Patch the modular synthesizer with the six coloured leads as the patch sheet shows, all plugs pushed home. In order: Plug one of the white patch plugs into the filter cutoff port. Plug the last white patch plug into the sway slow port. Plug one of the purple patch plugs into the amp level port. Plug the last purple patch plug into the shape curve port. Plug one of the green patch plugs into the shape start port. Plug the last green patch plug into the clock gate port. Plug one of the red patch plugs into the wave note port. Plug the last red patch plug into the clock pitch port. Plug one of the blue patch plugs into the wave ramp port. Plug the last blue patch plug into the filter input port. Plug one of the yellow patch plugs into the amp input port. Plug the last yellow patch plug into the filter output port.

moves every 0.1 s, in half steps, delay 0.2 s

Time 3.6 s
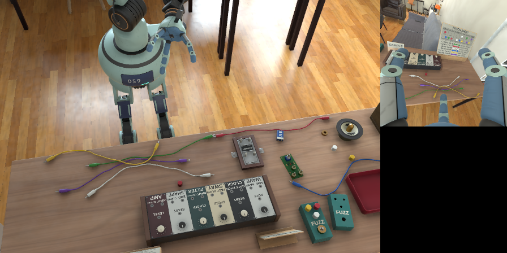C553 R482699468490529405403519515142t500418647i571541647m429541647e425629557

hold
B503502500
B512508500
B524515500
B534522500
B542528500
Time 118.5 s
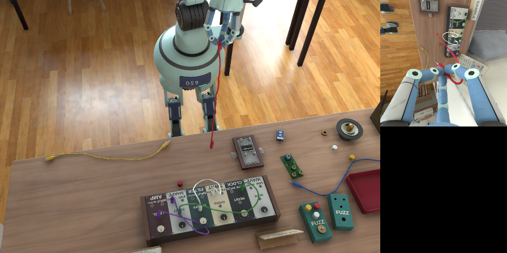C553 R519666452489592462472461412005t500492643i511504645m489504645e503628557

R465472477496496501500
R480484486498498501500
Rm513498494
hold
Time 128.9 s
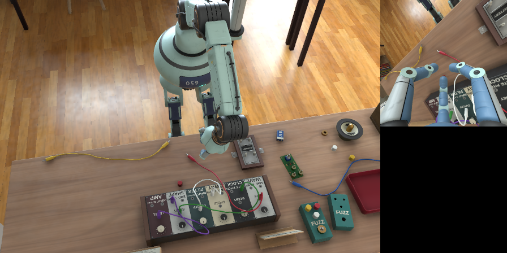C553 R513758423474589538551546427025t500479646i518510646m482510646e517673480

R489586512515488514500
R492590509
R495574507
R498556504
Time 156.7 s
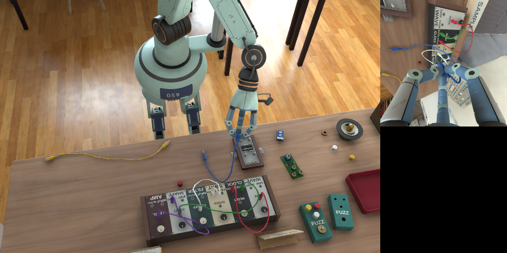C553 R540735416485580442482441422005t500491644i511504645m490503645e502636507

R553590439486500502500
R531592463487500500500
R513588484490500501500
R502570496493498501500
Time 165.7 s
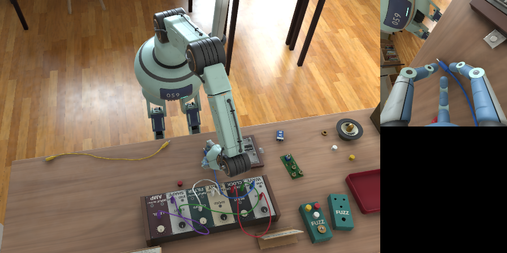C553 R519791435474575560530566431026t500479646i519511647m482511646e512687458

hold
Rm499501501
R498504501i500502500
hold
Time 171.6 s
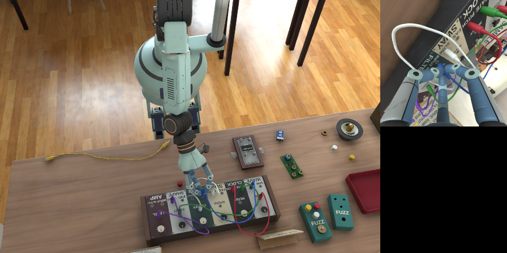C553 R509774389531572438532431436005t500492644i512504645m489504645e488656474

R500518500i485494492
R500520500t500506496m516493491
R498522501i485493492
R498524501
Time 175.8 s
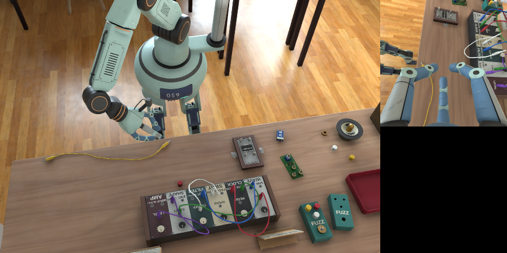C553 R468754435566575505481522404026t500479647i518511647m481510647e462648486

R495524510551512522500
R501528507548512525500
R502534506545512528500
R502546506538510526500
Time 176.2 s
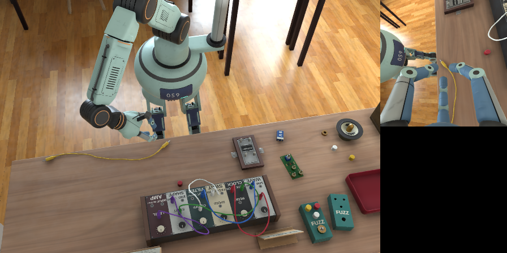C553 R465759439557576530468554423026t500479647i518511647m481510647e461655478

R505560506529510522500
R511574509516506513500
R516584510
R516574507
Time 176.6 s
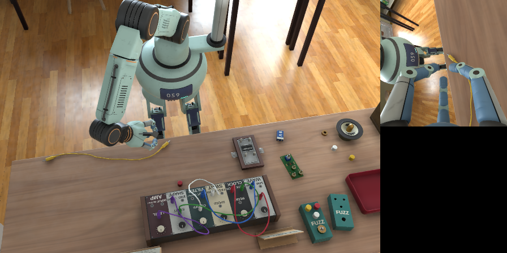C553 R465769441547575548451567444026t500479647i518511647m481510647e462664470

R515552505
R508528503
hold
R500500500
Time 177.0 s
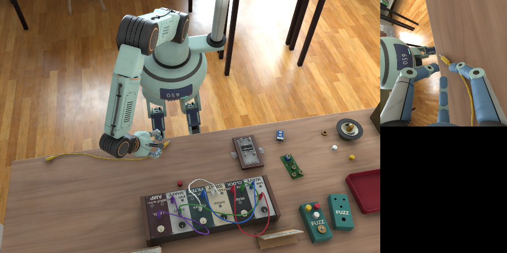C553 R468784443546574549449567446026t500479647i518511647m481510647e462672464

R500500500
R503502500
R512516511498498501500
R523532520497496503500
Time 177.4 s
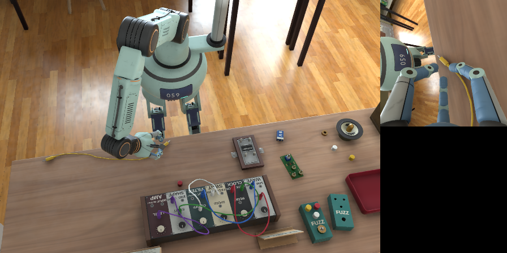C553 R469785443546574549449567446026t500479647i518511647m481510647e462672463

R523532520
R515526514
R508518509
R506514508
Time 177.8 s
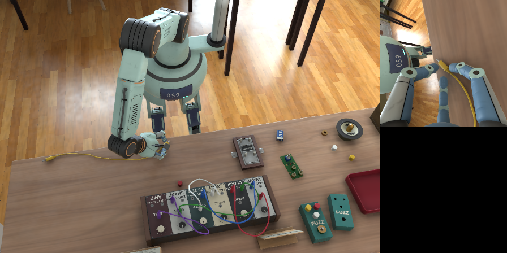C553 R472791446544575549450566444026t500479647i518511647m481510647e464673462

R504508505
hold
Ri501501500
Rm500502500
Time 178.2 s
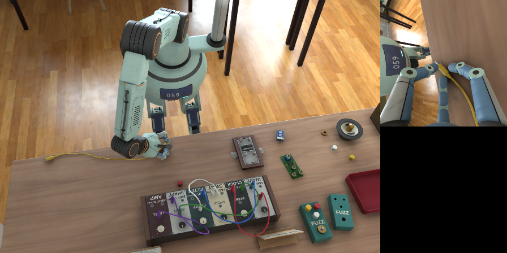C553 R474794448544575549450566444024t500479647i517509646m482509646e464674462

Rt500505500i496499501m505499501
R501506502i497499501
R500512500t500505500i496499500m505499500
R500512500t500505500i496499500m505499500
R501512502t500505500i496500501m505500501
R501510502t500505500i500504501m500504501
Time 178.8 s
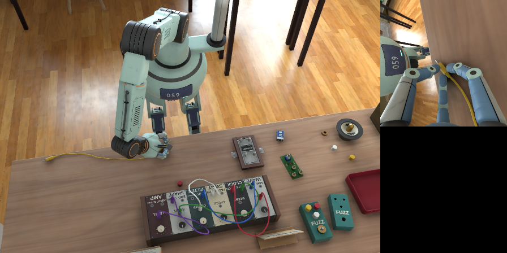C553 R474794448544575549450566444014t500484647i514505646m486505646e464675461

R501510502t500503498i498503500m503503499
Rt500506496i494501497m506501497
R501510502i494501498
hold
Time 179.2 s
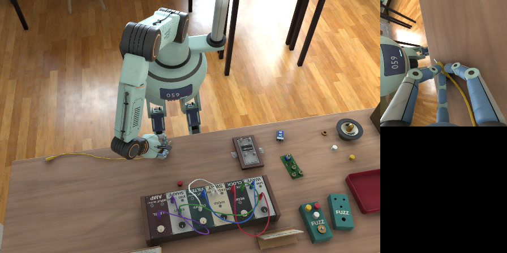C553 R474795448544575549450566444009t500486648i513503645m488502645e464675461

Ri495502499m506502499
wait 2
R501486502
R501464502496498498500
R500446503482494489500i493499498m507499497
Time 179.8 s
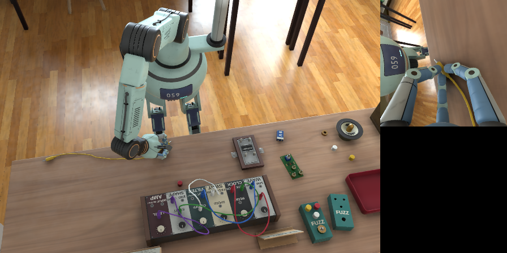C553 R474795448544575549450566444008t500487646i512503645m489503645e464676461

R498438501469490482500t500502499i492498496m508497496
R499434498459488477500t500503499i491497496m509497495
R499430493452486475500i490496495m510496495
R499428480451484479500t500503499m510497495
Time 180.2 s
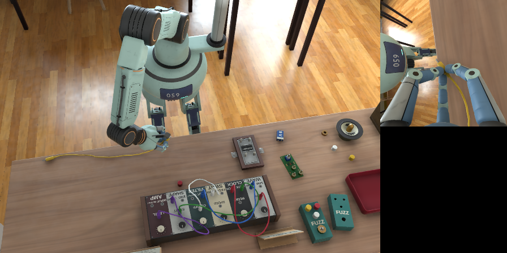C553 R474783448549578538459559431006t500492644i512505645m489504646e464665468

R499426464449484483500
R500426450447484487500
R501430439447484493500i491497495
R501436428446484496500t500503498
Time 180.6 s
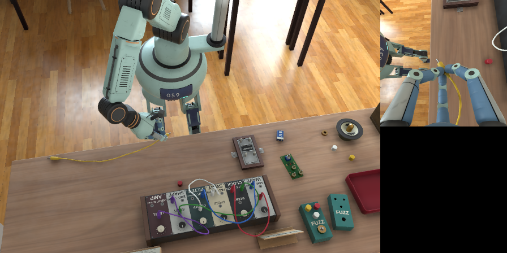C553 R474767441557581513476532409005t500492644i512504645m489503646e465652481

R502444422446484499500
R502458419446484504500i491497496
R502474419445484510500m511498495
R503490408446486514500
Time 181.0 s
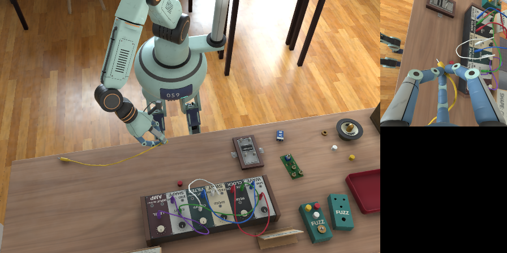C553 R474754425558580488488493401005t500493644i512504645m489503646e467645488

R504502400447486519500
R504512388450488524500t500502499
R505518385451488529500i490497495
R506524405455488533500
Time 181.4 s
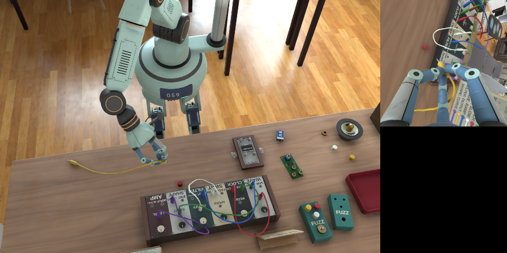C553 R474752403551577463503455411005t500493644i512505645m489504645e469646487

R505530435457490536500
R502542469466492531500t500503499m510497495
R502556493478494527500
R500560503490498516500i490496495
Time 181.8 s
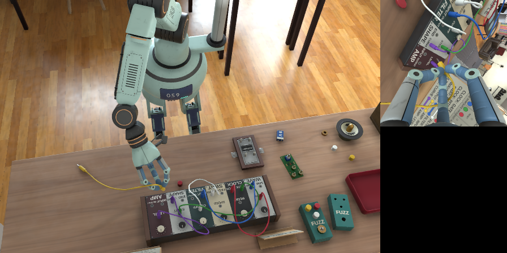C553 R475757385537573442524433430005t500493644i512505645m489504645e471651480

R500552503
R498532501498500501500
R500510500
hold
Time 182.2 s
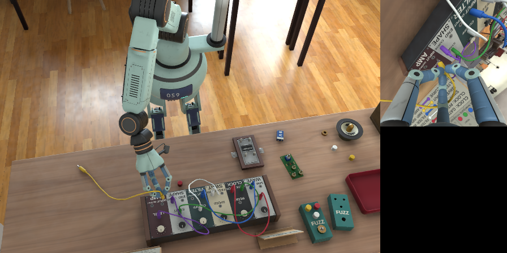C553 R475768384531572438532431435004t500493644i512504645m489504645e472655475

hold
hold
hold
R502502499498500507500
R502506499496500514500
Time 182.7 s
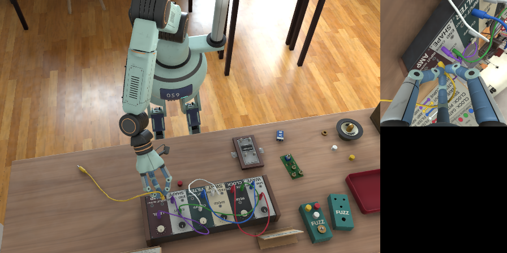C553 R475769384531572438532431436004t500493644i512504645m489504645e472656475

R503508500496500517500
R503508500496500517500
R502508496499500511500
R499508493
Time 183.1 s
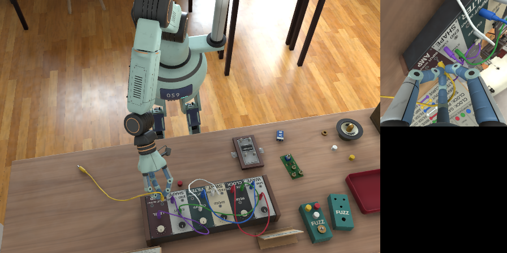C553 R475770384524573436539432437004t500493644i512504645m489504645e473655475

R498508491
R498508491
R500506494
R500504500
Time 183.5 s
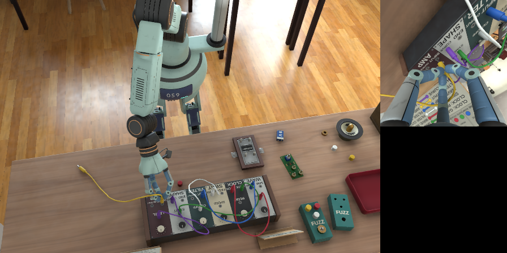C553 R475772383521574436541434437004t500493644i512504645m489504645e474656474

R498506501
R500506500
Rm511496495
Ri490496495
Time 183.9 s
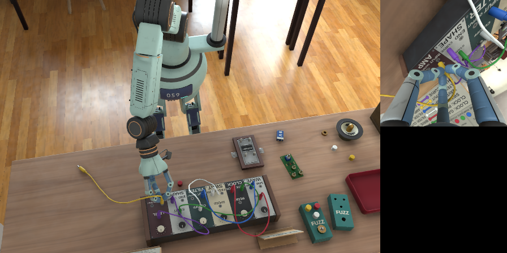C553 R475773382521574436541434438004t500494644i512505645m489504646e474657473

hold
hold
R500510500t500505497i486493492m515494491
R500516500t500506497i485493492m516494491
R500518500i485493491m516494490
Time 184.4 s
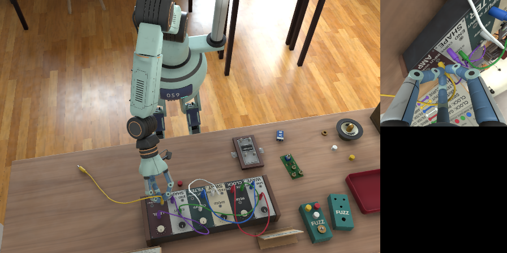C553 R475773382521574436541434438004t500494644i512505645m489504646e474657473

R500520500i485492491
R500524500m516493490
R500524500t500503498
R500522500
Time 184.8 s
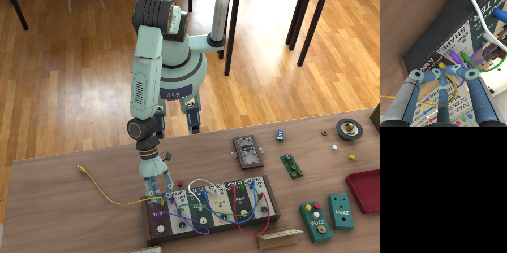C553 R475775383522573435541433438002t500496642i511506645m490504645e474659471

Rt500504498i486491492m515493492
Rm515494492
hold
R500512497t500502499i490493494m512496494
R500504497t500501499i496497498m504499498
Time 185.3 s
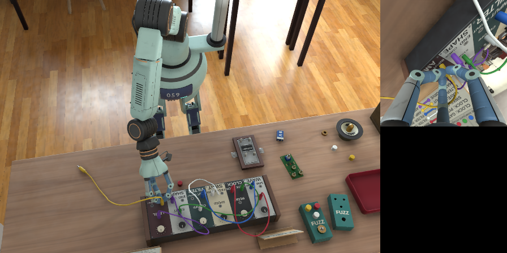C553 R475777383522573435541433438001t500497642i510507645m490503645e474660471

R500498500t500499500i501500500m499500500
R502498499t500497500i502502500m497502500
R500496500t500495500i504503500m496503500
R498494504t500488503i508504501m494506501
R497490508t500488503i508504501m494507501
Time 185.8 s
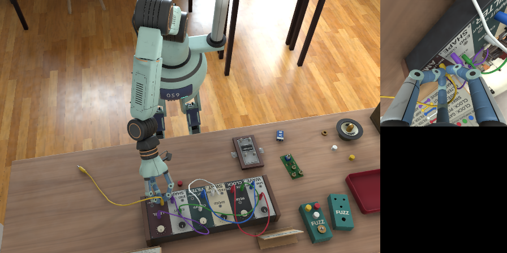C553 R475776383521574436541434438004t500496642i512507645m488503645e474659471

R493478519t500490503i503501501m497504501
R491466529t500494502
R489456533
R489458530
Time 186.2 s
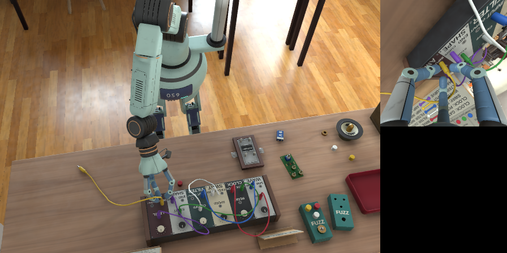C553 R474774385521574436541434438024t500483645i519511646m482510646e474657474

R494474518
hold
hold
Rm500501500
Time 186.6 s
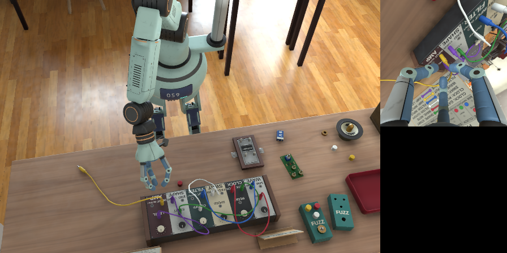C553 R472765391521574436541434438025t500480646i518511646m482510646e474650481

R498496501
R497480508
R496462514
R496454517505498503500
